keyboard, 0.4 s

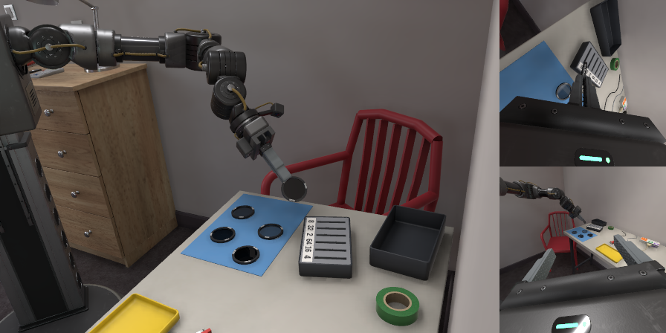R -630 193 503, 93 12 34, 36 -25 -90, 110. L 34 371 752, 50 70 -50, 12 -63 -76, 4. Camera 1260, -4 42 91, 99 10 0

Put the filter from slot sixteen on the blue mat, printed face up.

L> a9 f31 w31 k7 q3 j11 x4
